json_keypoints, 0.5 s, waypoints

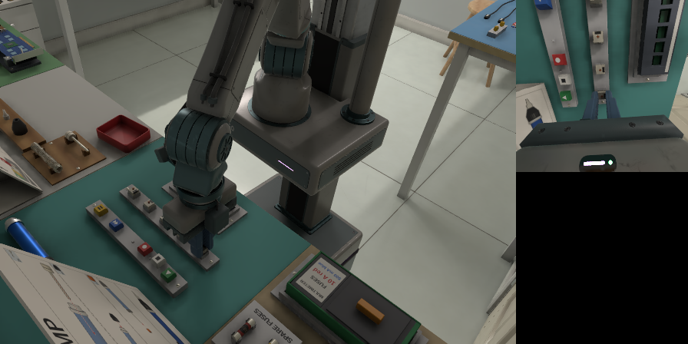R 511 244 33, 0 0 -100, -100 -8 0, 13. Camera 783 598 610, -55 -49 -67, -71 70 7
{"arm": {"points": [511.1, 243.9, 153.0, 528.0, 245.0, 33.1, 495.0, 242.4, 33.0]}}

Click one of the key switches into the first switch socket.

{"arm": {"points": [508.0, 241.3, 168.2, 521.5, 242.2, 48.3, 495.3, 240.1, 48.2]}}
